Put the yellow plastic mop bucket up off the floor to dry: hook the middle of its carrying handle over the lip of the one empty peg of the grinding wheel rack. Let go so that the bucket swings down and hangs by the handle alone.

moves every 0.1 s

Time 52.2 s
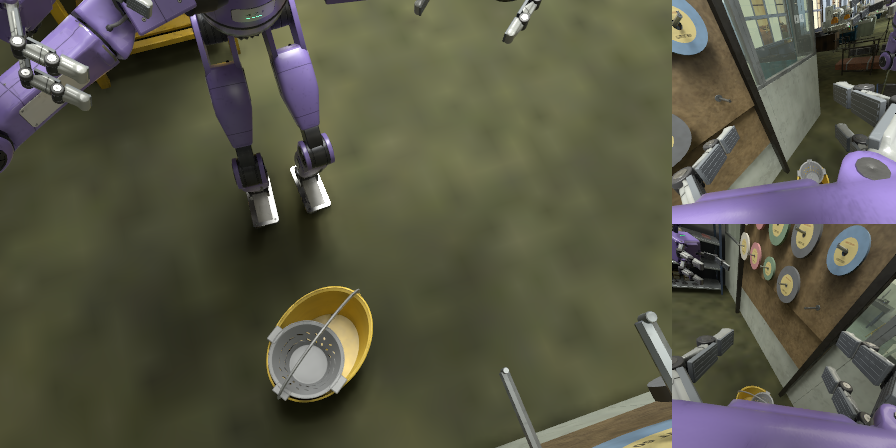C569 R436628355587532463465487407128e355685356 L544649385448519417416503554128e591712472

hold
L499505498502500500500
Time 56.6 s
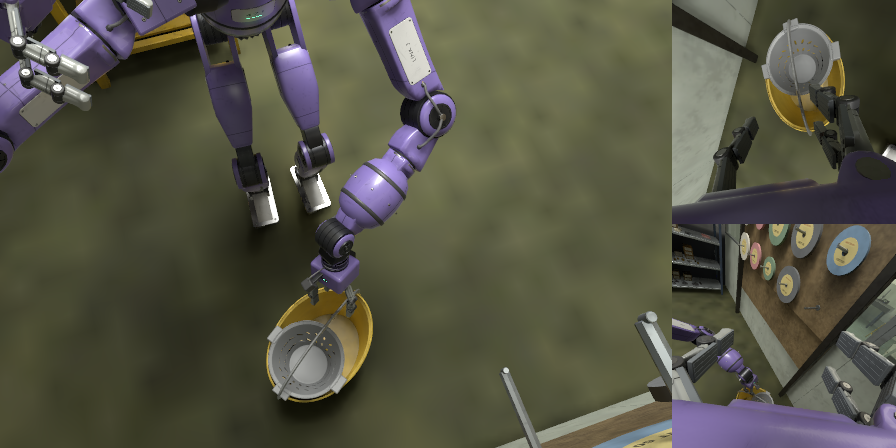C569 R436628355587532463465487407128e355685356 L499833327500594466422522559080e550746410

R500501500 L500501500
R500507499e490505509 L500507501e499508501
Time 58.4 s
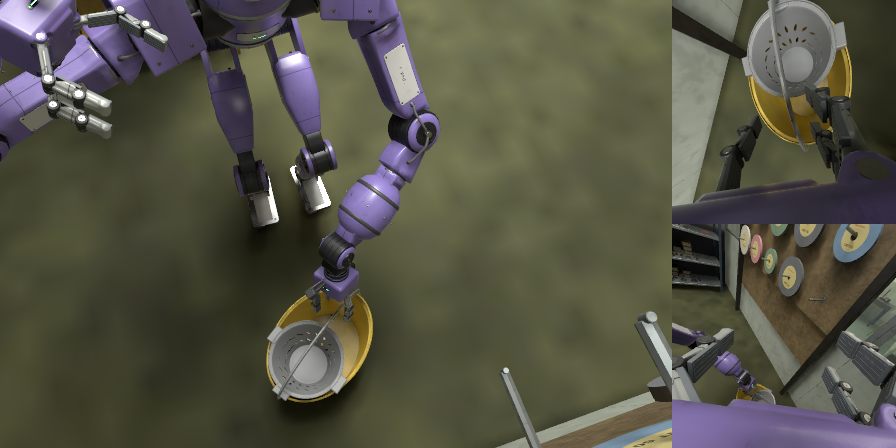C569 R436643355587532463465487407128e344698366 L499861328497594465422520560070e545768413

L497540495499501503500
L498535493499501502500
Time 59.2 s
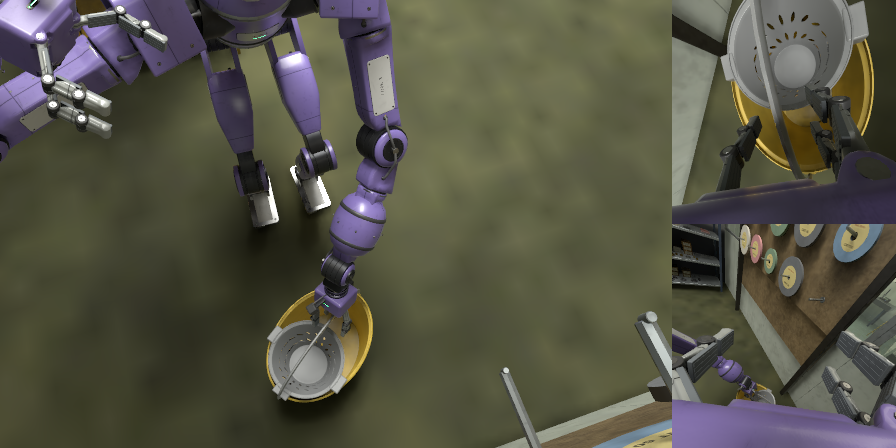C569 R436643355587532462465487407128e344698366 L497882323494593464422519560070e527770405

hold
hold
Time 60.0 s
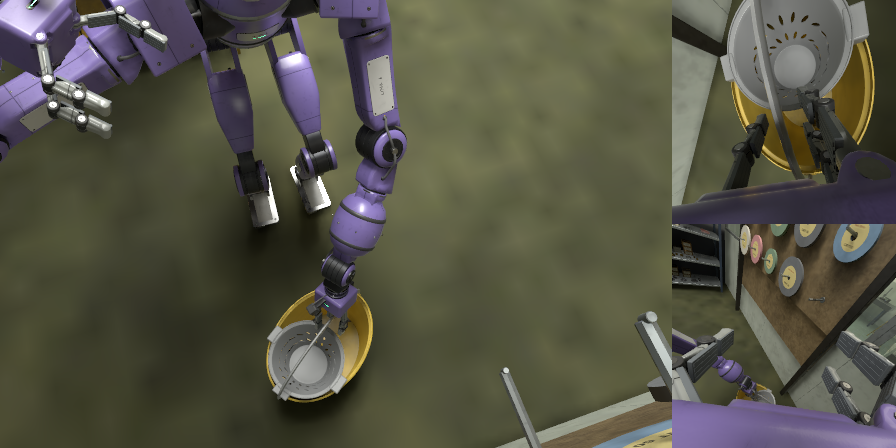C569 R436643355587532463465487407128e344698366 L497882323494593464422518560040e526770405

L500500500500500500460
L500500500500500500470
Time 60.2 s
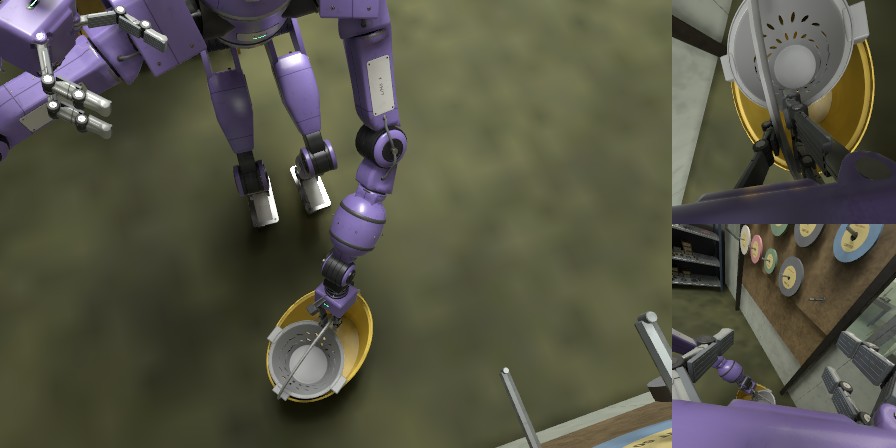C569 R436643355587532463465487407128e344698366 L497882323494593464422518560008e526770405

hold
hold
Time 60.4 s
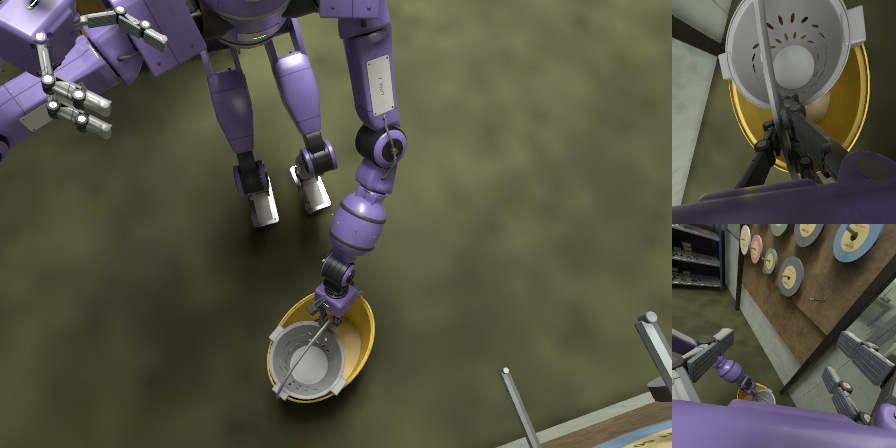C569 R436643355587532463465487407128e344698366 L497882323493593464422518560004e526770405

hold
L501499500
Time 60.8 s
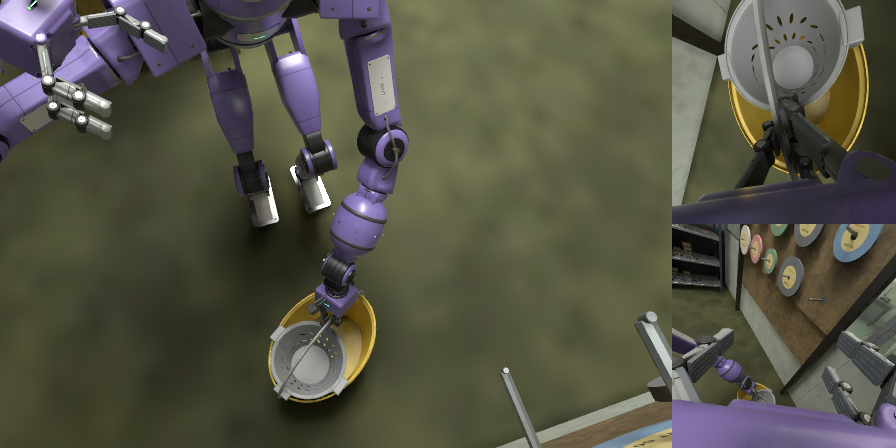C569 R436643354587532463465487407128e344698366 L498881324494593465423518561000e527770405

L499479498
L499473498
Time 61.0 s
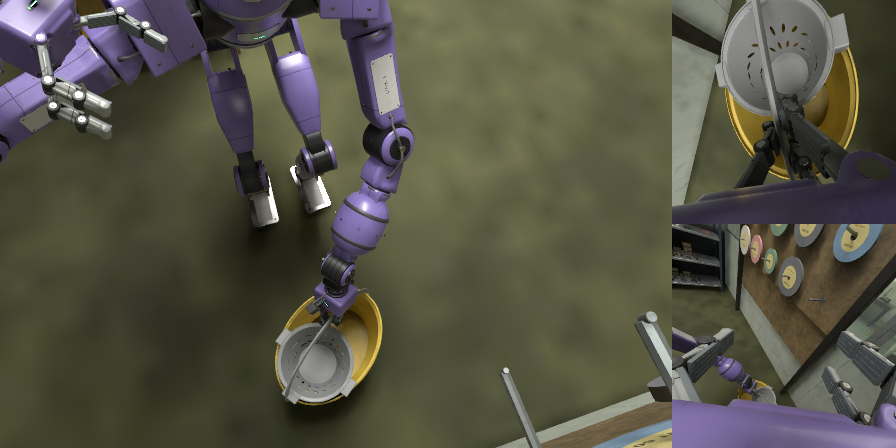C569 R436643354587532463465487407128e344698366 L498876323495594465422518560000e530770406

L499468500
L499468500
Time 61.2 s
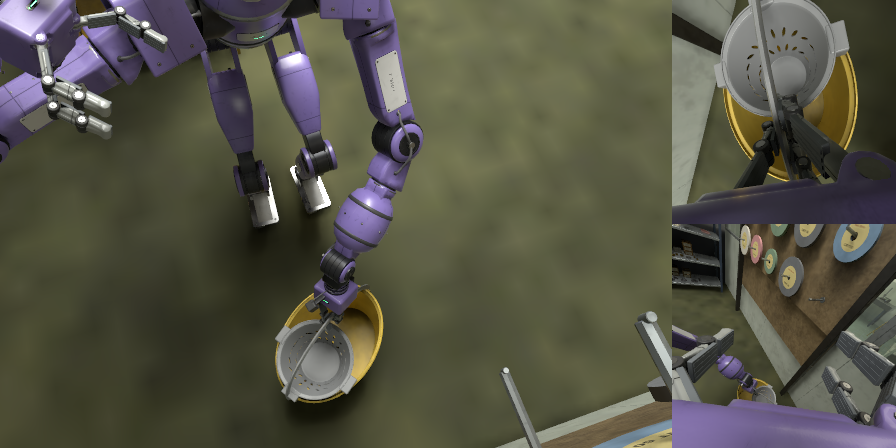C569 R436643354587532463465487407128e344698366 L498869324495594466422518561000e536769407

L499473499497501502500
R500500501 L499480500
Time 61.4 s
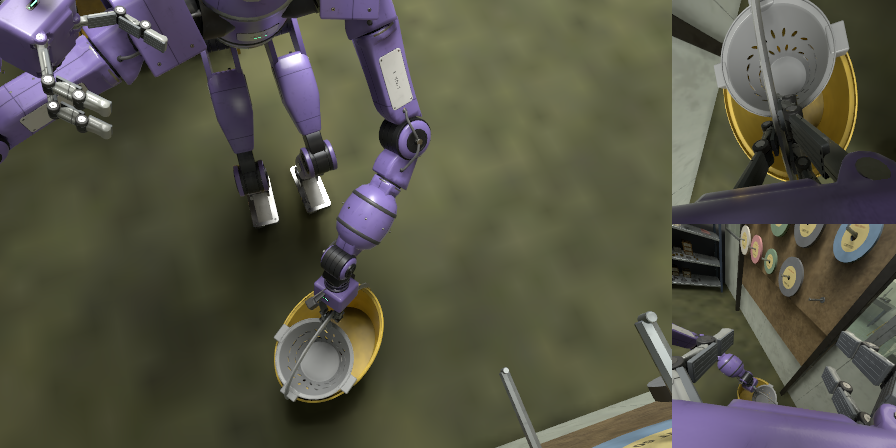C569 R436643354587532463465487407128e344698366 L498865324494593465423518561000e540768409

L499488500
hold
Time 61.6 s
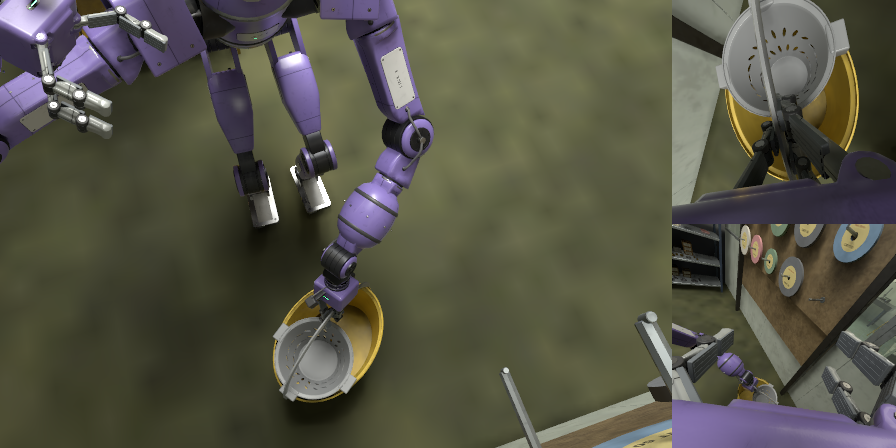C569 R436643355587532463465487407128e344698366 L497863324494593465423518561000e541767409

hold
hold
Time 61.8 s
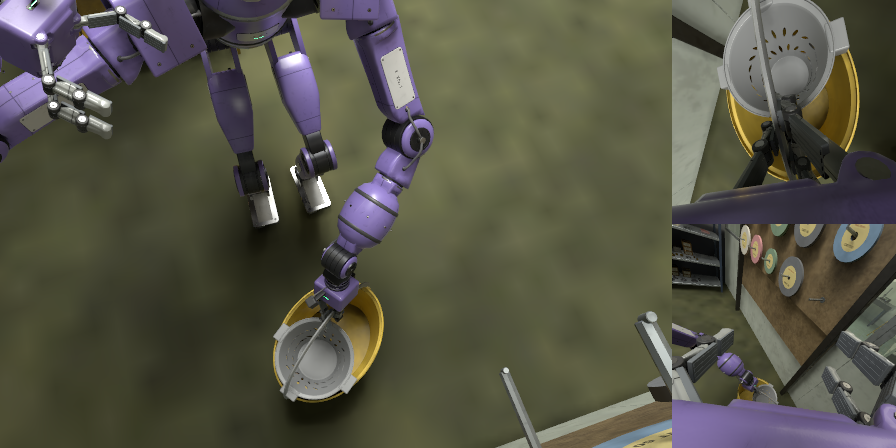C569 R436643354587532463465487407128e344698366 L497863324494593465423518561000e541767409

L500497500498500501500
hold
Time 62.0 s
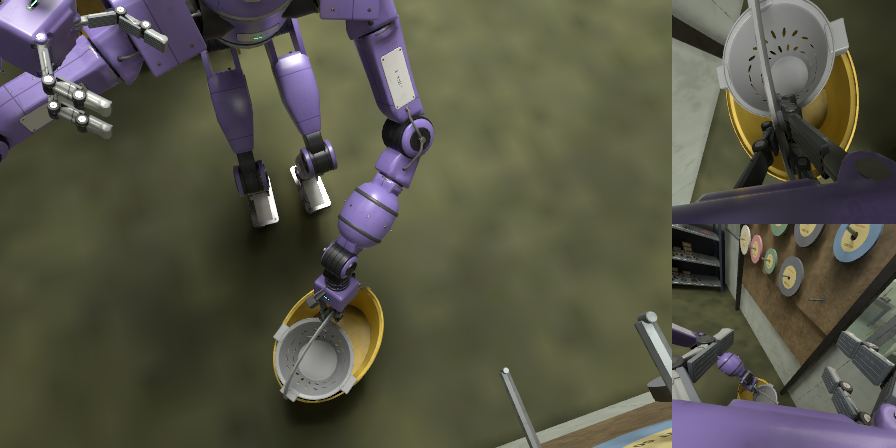C569 R436643355587532463465487407128e344698366 L497863324493593464423518561000e542767409

R500497501 L500495500
R499491502e497491504 L500488499498500500500e501492502
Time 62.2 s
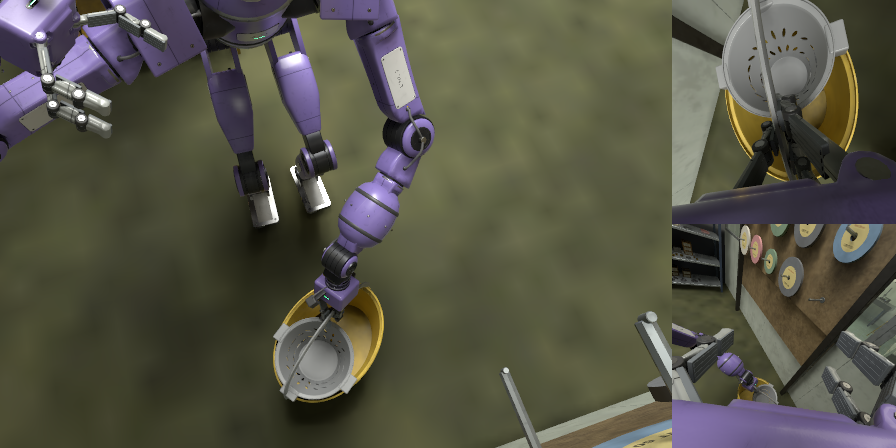C569 R436643355587532463465487407128e344697366 L497862324493593465423518561000e542767409

R499483502e496483507 L500479497e499483502
R499476502e496476507 L500472497e499479503
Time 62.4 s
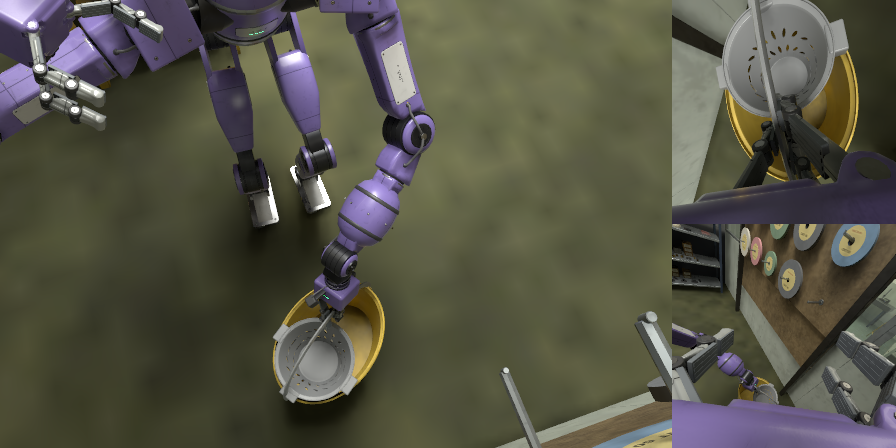C569 R436638355587532463465487407128e343693367 L497857322493593464423518561000e541763409

R500474501e495473508 L500471500498500501500e502479505
R500474501e495473508 L501472501e502479505
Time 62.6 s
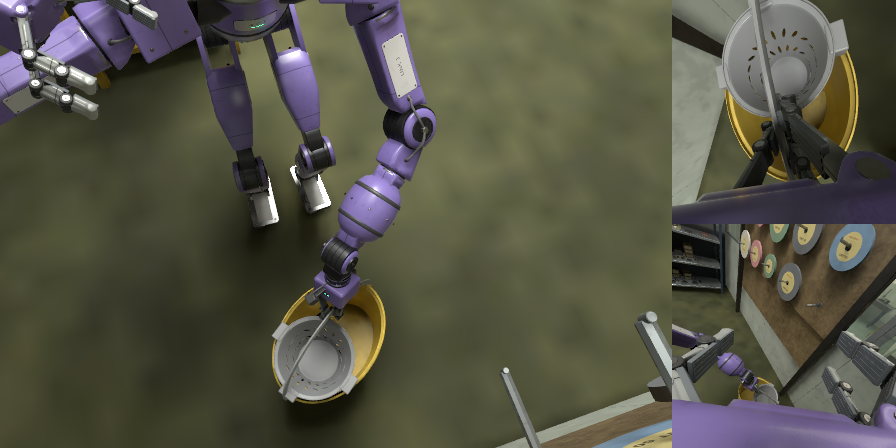C569 R436632355587532463465487407128e342687369 L498851323493593464423518561000e541759410

R500476501e496476506 L500474500e500479504
R500479500e497479505 L500478501e498479503
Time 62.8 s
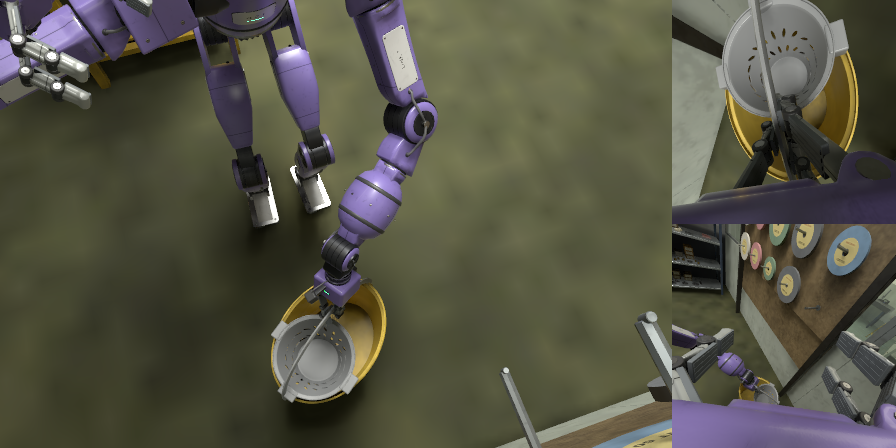C569 R436626355587532463465487407128e341681371 L498846322493593463423518561000e541754410

R500485499e498486505 L499484503e495480503
R500494499e498494504 L499493504e495491502
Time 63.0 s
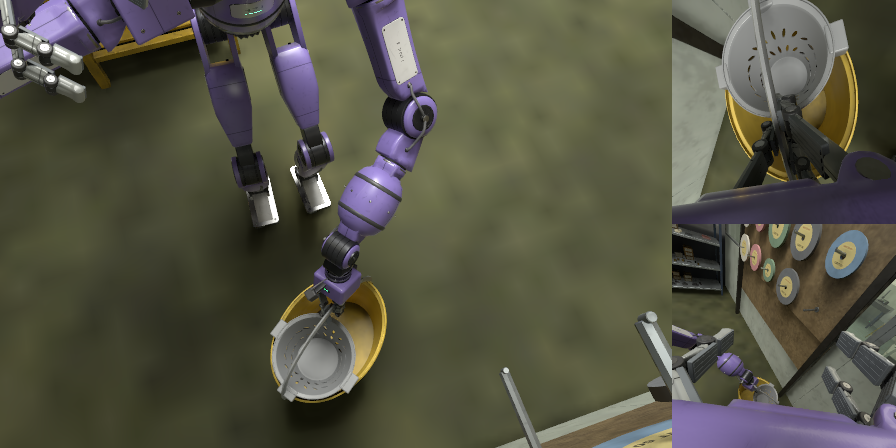C569 R436624355587532463465486407128e341677372 L498843323493593463423518561000e540749411

R500500499 Le497499501
L500499502
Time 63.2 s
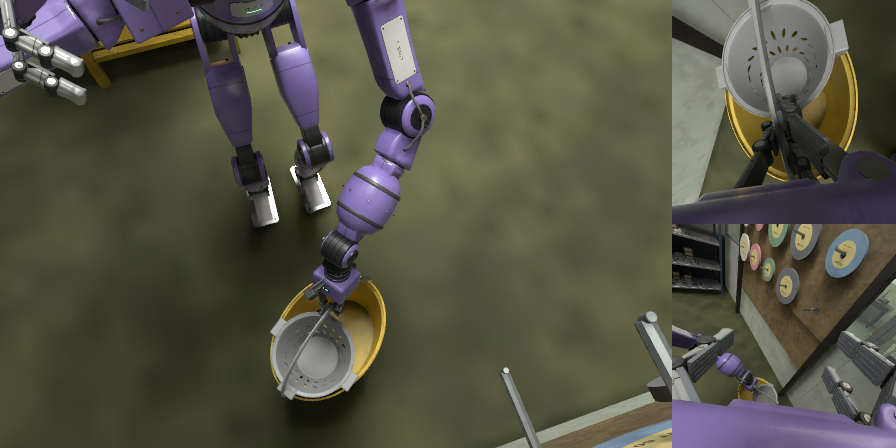C569 R436624354587532463465487407128e341678372 L497844324493593464423518561000e539748411

hold
hold
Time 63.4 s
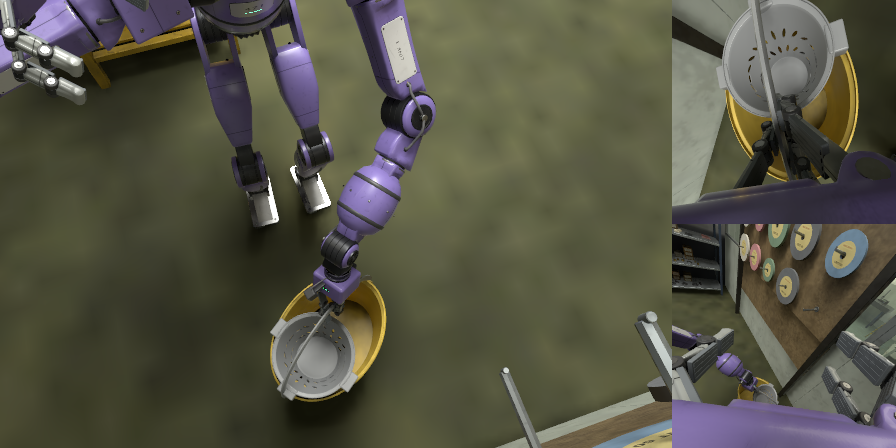C569 R436624354587532463465487407128e341677372 L497844323493593463423518561000e539748411

L503491498499501500500
L505484496
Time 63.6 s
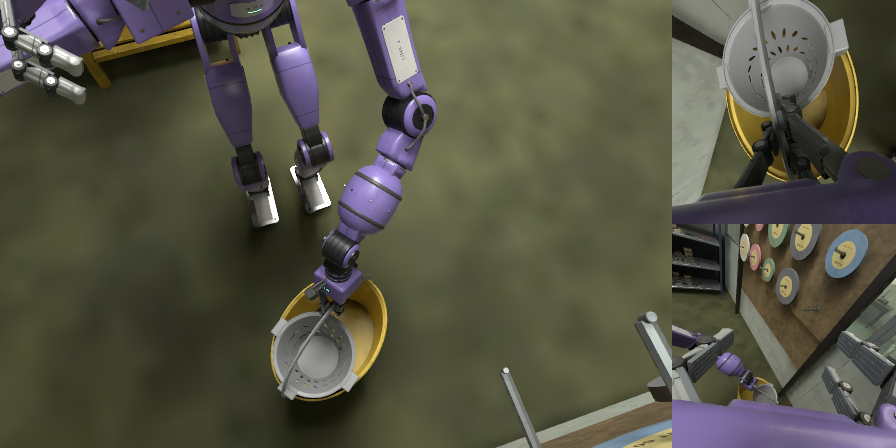C569 R436624354587532463465487407128e341677372 L498842323493593464423518561000e540748411

L508475492498502499500
L511470490498503499500
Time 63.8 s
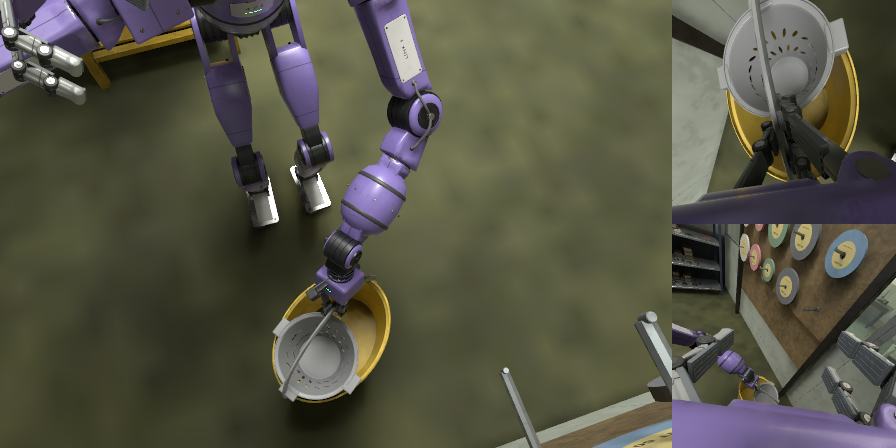C569 R436624354587532463465487407128e341677372 L500837321494593464425519563000e543746410

L514463488498504499500
L516458488498505499500
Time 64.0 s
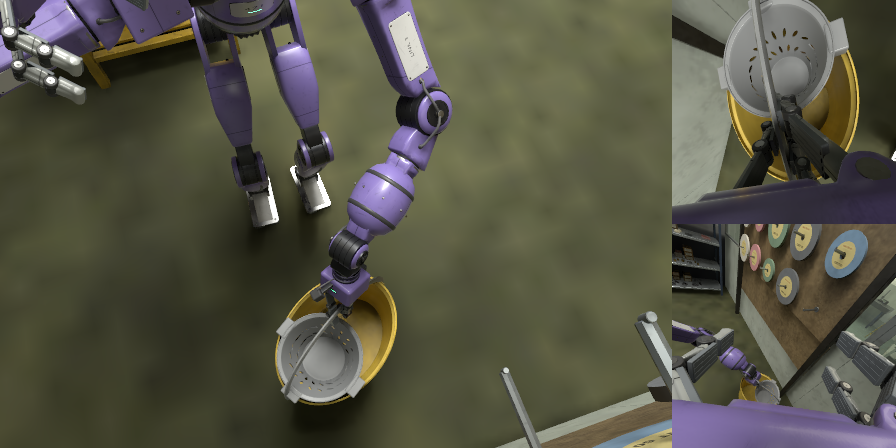C569 R436624354587532463465487407128e341677372 L503829319494593465427520565000e547743409

L517453487498505498500
L519450486498505498500
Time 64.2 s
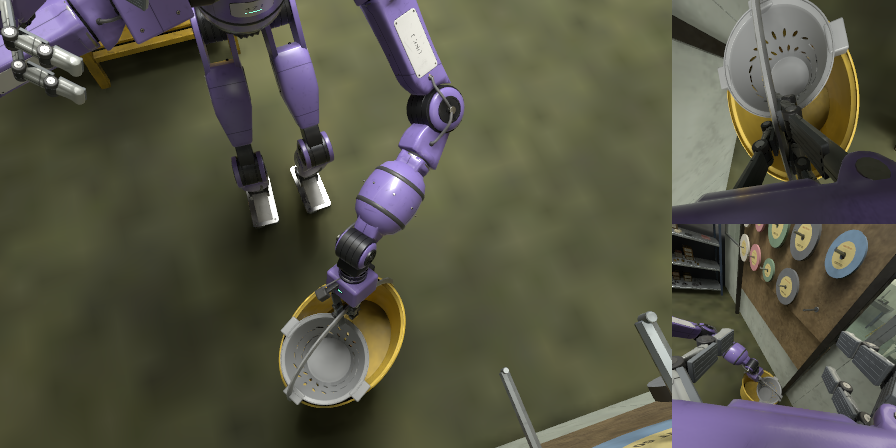C569 R436624354587532463465487407128e341677372 L507819316495593465430522568000e552739407

L519448486497505498500
L519448487497505498500
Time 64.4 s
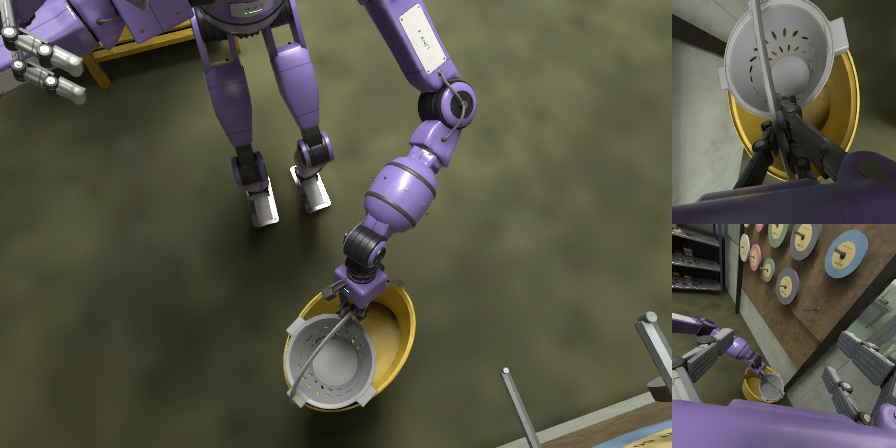C569 R436624354587532463465487407128e341677372 L511808313495593464433524571000e557733406

L519448488497504498500
L519447487497504498500
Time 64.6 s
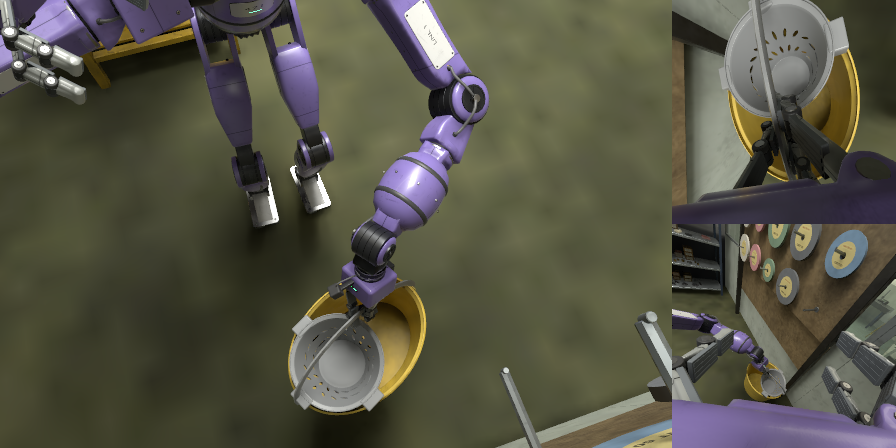C569 R436624354587532463465487407128e341677372 L515797311496593463436526573000e562728404

L519447488497505498500
L519448489497505498500
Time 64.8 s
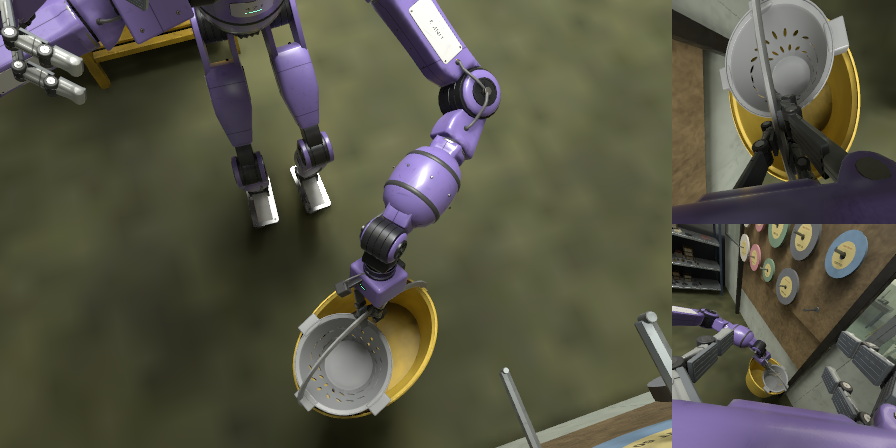C569 R436624354587532463465487407128e341677372 L520786308496593463440528575000e566722403

L519447489497504498500
L519447489497504498500
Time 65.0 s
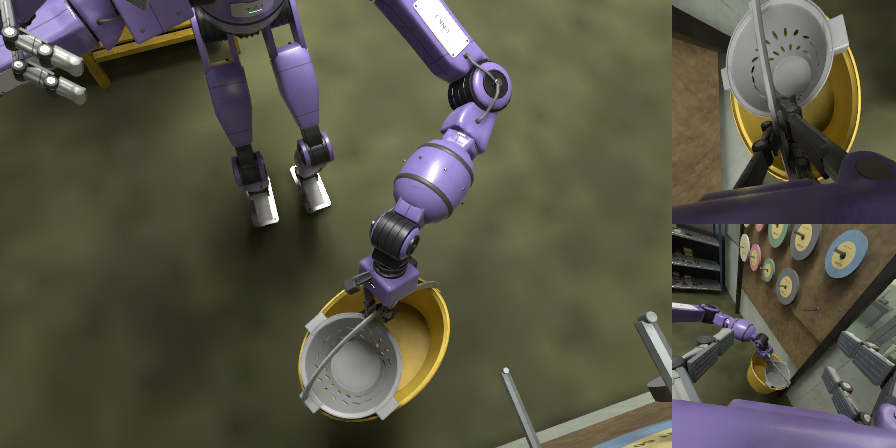C569 R436624354587532463465487407128e341677372 L524775306496592462443529577000e569716402

L518447489497504498500
L519447489496504498500
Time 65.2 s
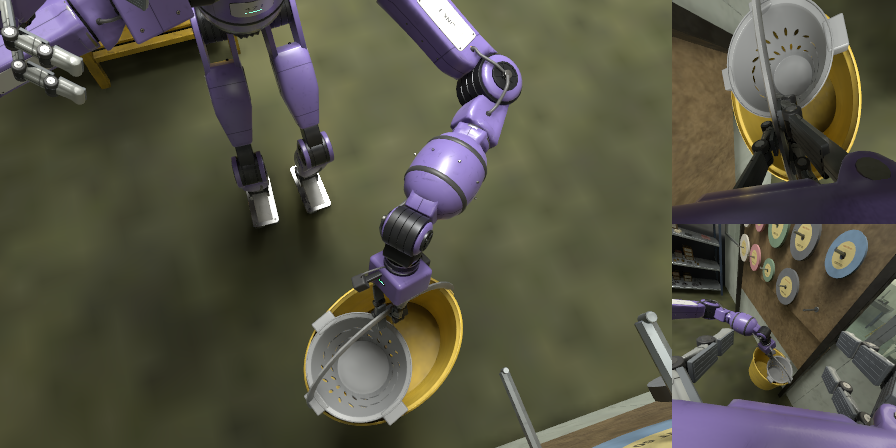C569 R436624354587532463465487407128e341677372 L528764303497592461446531578000e572710401

L518447490496504498500
L518447491496504498500
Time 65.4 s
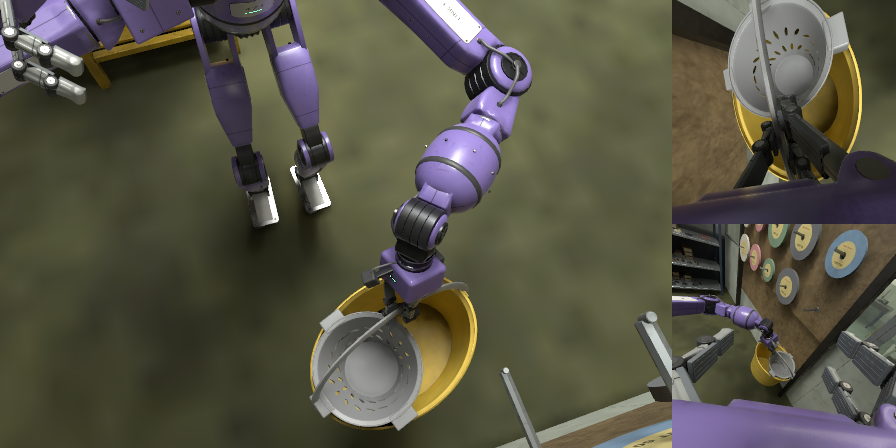C569 R436624354587532463465487407128e341677372 L532753301497591459450534580000e574705400

L518447491496504497500
L519447491496504497500
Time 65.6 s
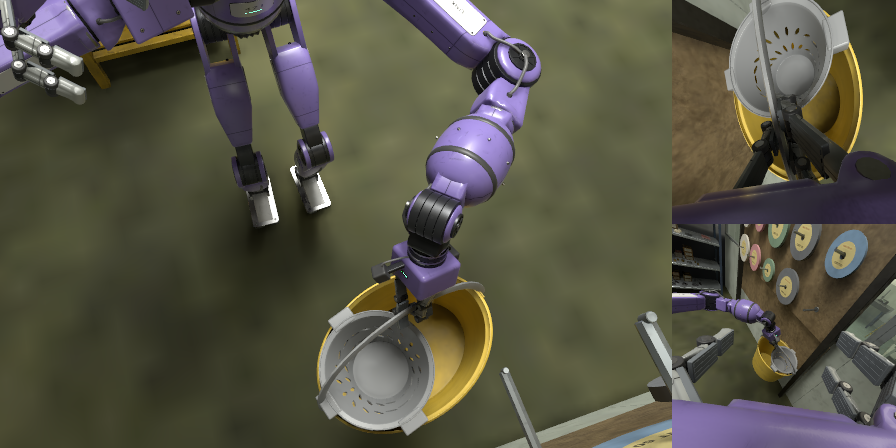C569 R436624354587532463465487407128e341677372 L536742299498591458454537581000e576699399

L518447491496504498500
L518447491495504498500
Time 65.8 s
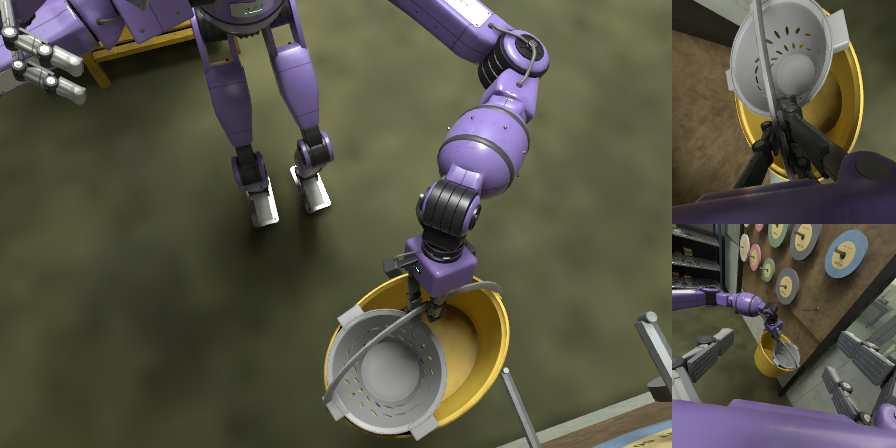C569 R436624354587532463465487407128e341677372 L540731297498590456457539581000e577693399

L518447490495504498500
L518448491495504498500
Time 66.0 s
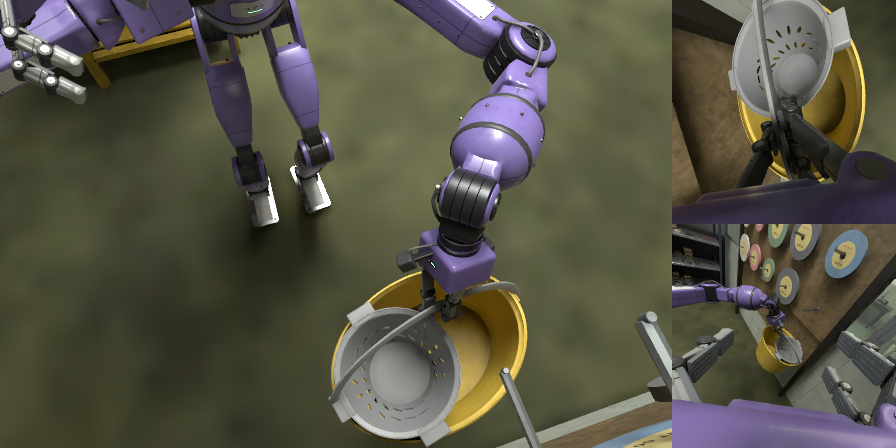C569 R436624354587532463465487407128e341677372 L544720295498589454461542582000e578688398

L517447491495504497500
L518447491495504497500
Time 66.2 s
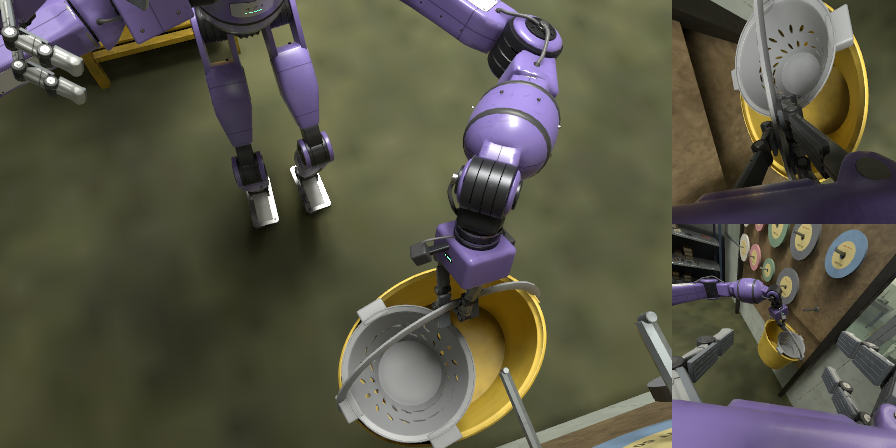C569 R436624354587532463465487407128e341677372 L548709293498587451465545582000e579682397

L518447490494504498500
L518447490493505498500
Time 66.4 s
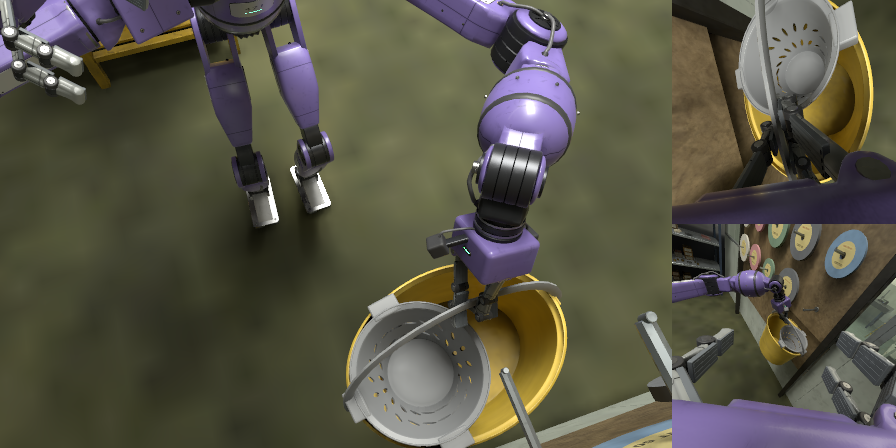C569 R436624354587532463465487407128e341677372 L552698290497586448468548582000e579677397

L516451491494504497500
L515454491494504497500
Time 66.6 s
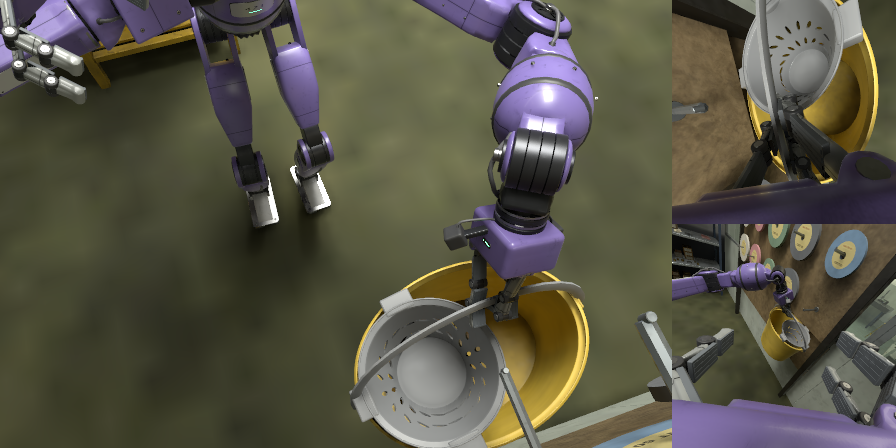C569 R436624354587532463465487407128e340677372 L555688288497584446473552581000e578672396

L513459491494504498500
L512464492494503499500
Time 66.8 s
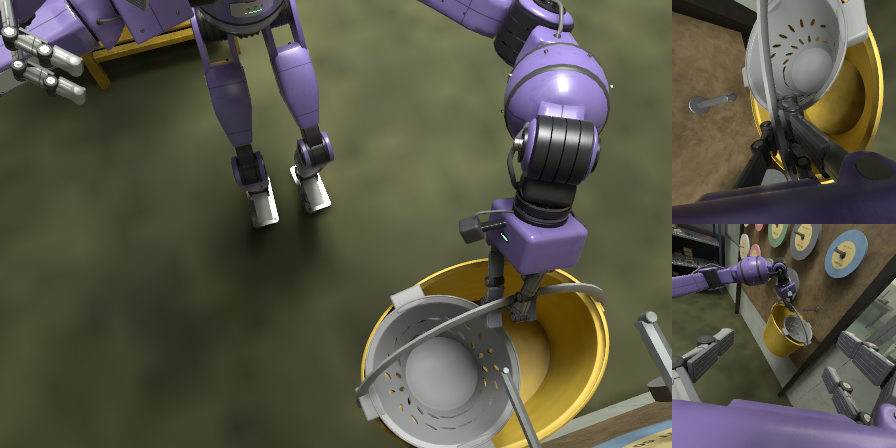C569 R436624354587532463465487407128e341677372 L558679286496582443476555580000e577668394

L510470493494503499500
L508474494495503499500
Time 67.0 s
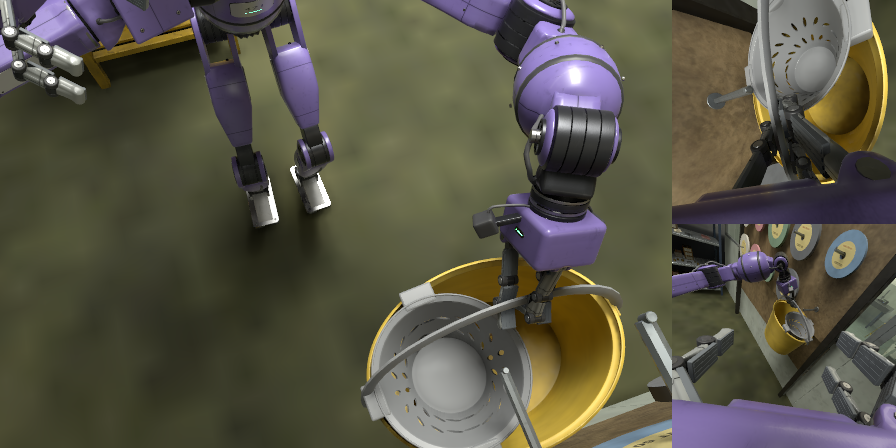C569 R436624354587532463465487407128e341677372 L561674284496580440479557579000e576666394

L505479495496502499500
L503485497497501499500
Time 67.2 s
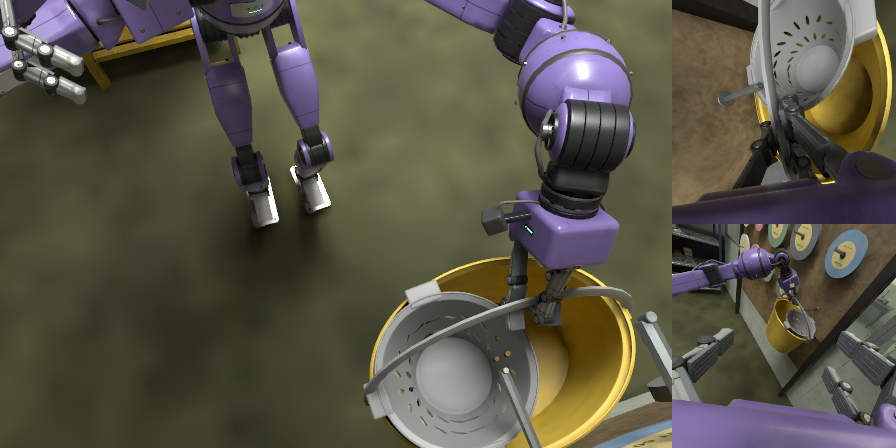C569 R436624354587532463465487407128e341677372 L562670283495579439481559578000e575663393

L502491499
hold
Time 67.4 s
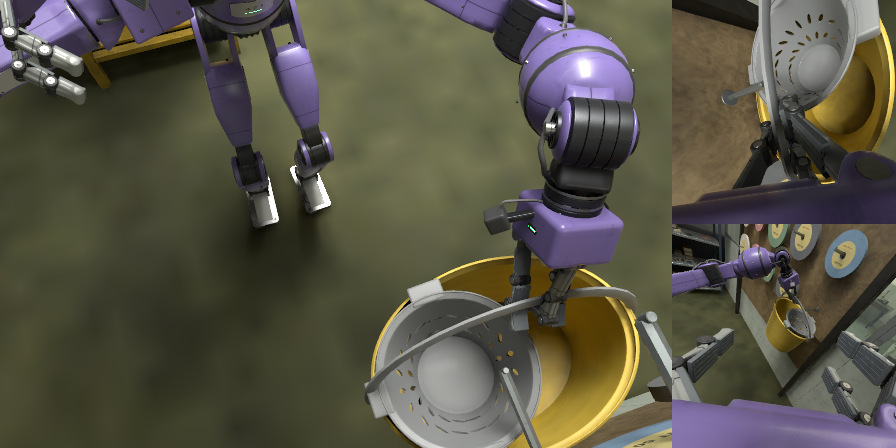C569 R436624354587532463465487407128e341677372 L562669283496579439481559578000e575663393

L500497501
hold
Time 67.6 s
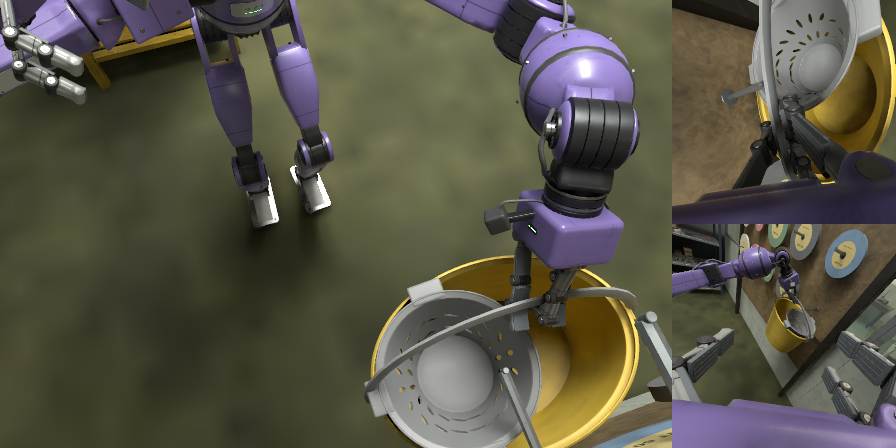C569 R436624354587532463465487407128e341677372 L562669282496579439481559578000e575663393

hold
hold
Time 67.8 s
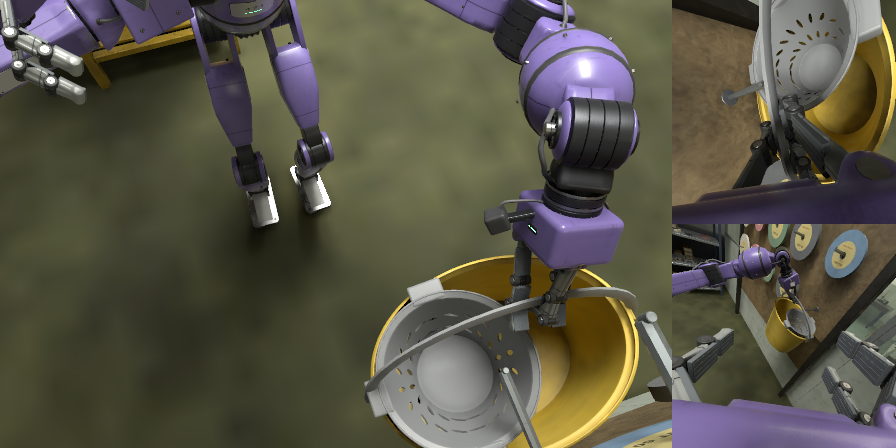C569 R436624354587532463465487407128e341677372 L562669282496579439481559578000e575663393

hold
L499496502
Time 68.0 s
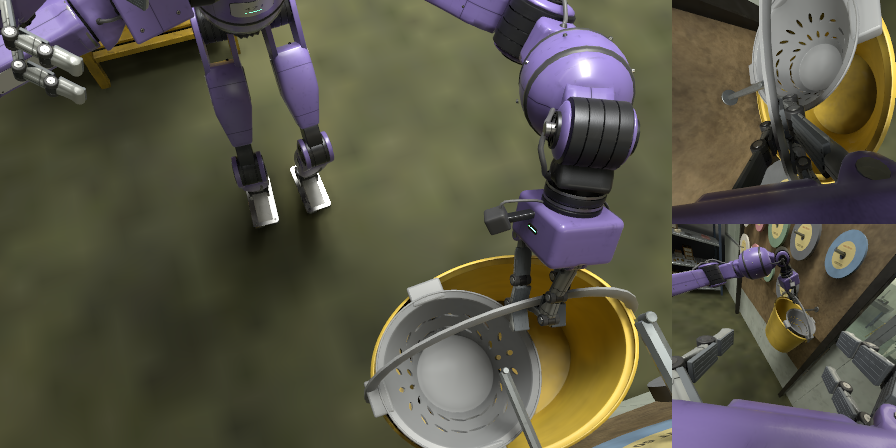C569 R436624354587532463465487407128e341677372 L562669282496579439481560578000e575663393

hold
hold
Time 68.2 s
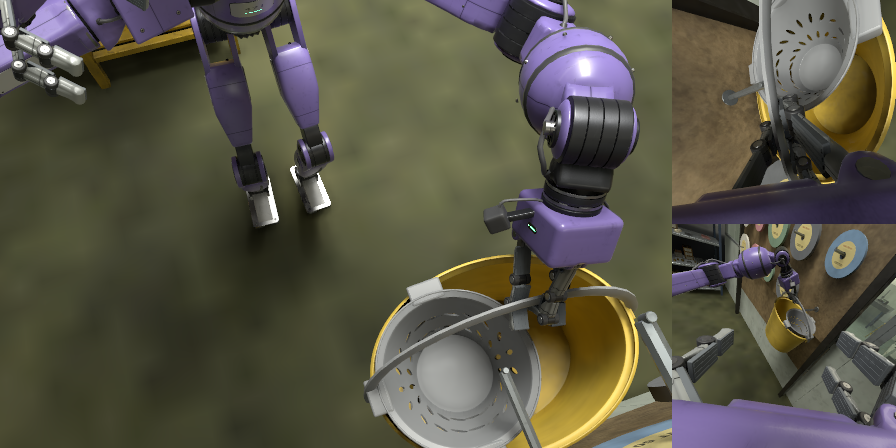C569 R436624354587532463465487407128e341677372 L562669283496579439481560578000e575663393

L500497501
hold
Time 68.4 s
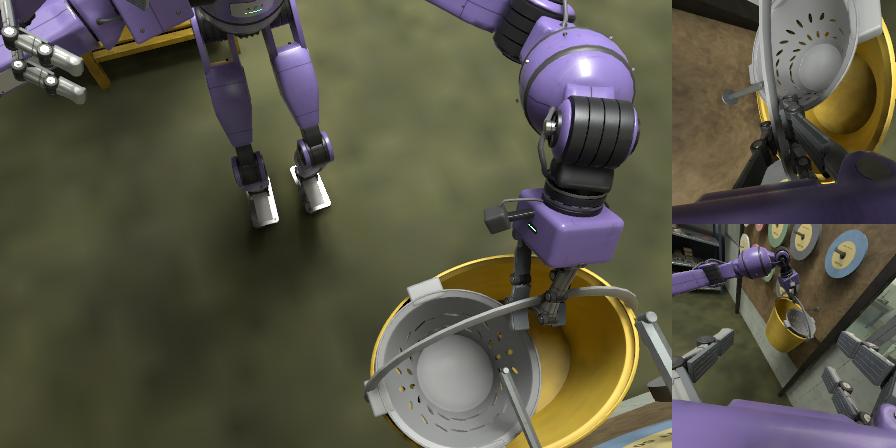C569 R436624354587532463465487407128e341677372 L562669283496579439481559578000e575662393

L500497498
L502498494
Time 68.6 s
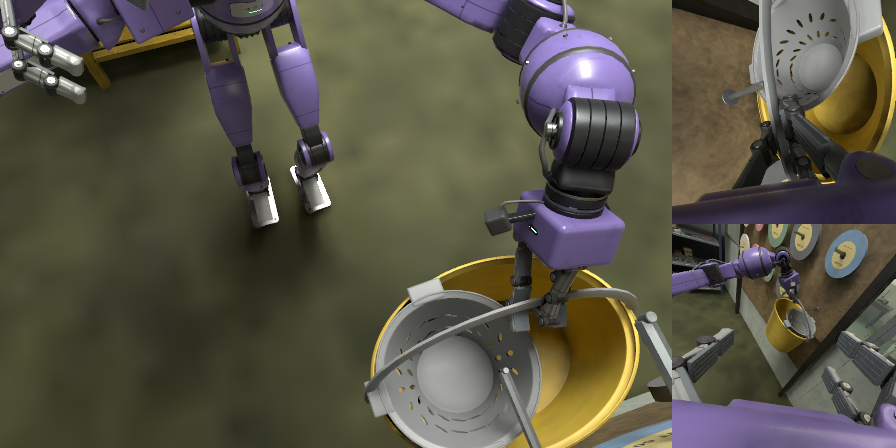C569 R436624354587532463465487407128e340677372 L562669282496579439481559578000e575662392

L504499489
L505499485
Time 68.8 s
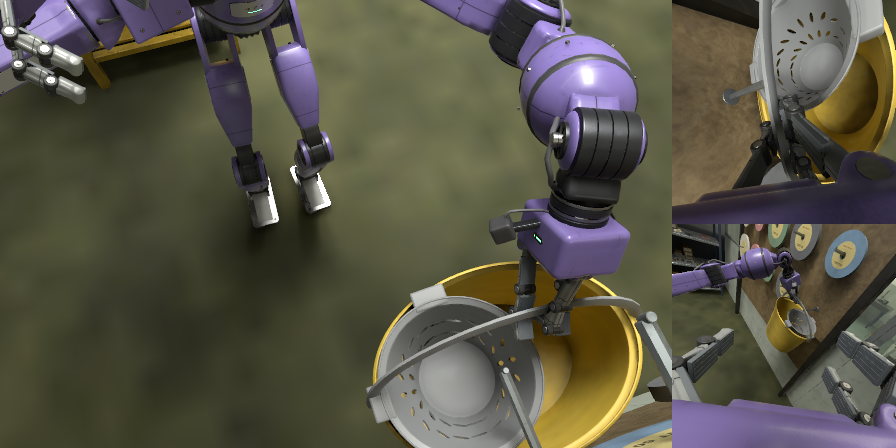C569 R436624354587532463465487407128e340677372 L563669279495579439481559578000e573662390

L506499483
L506499482
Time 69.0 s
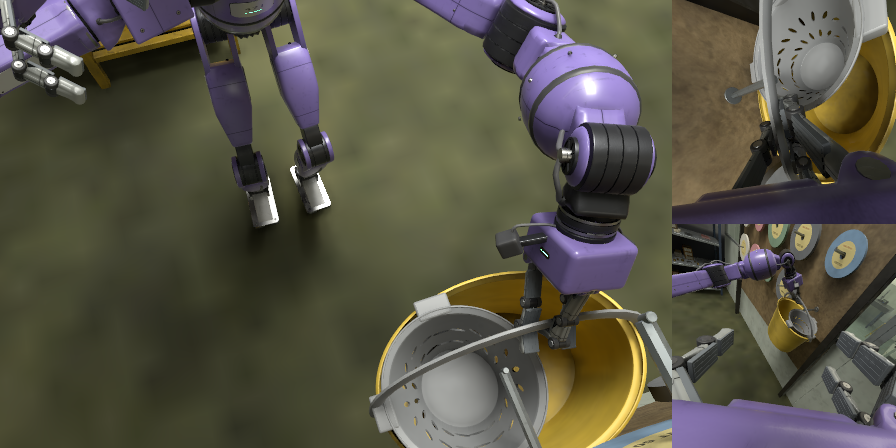C569 R436624354587532463465487407128e340677372 L565670275495579439481559579000e570661388

L506498482
L505497482
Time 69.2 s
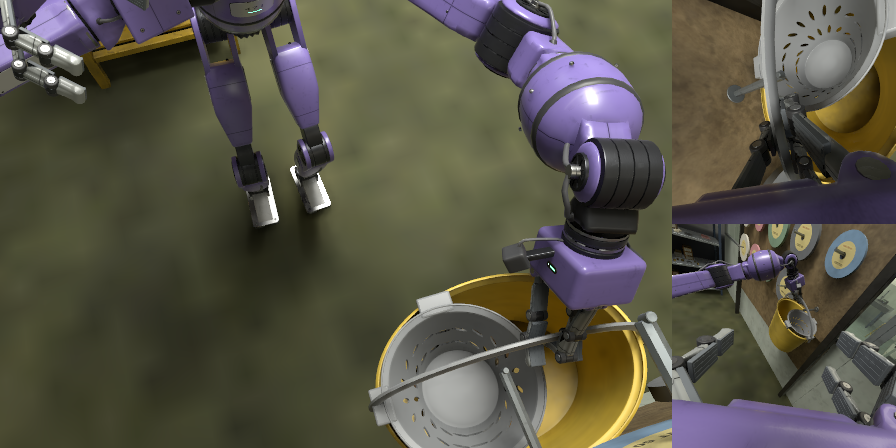C569 R436624355587532462465487407128e340677372 L566670271495579439481559579000e566659384

L506498481
L506498481
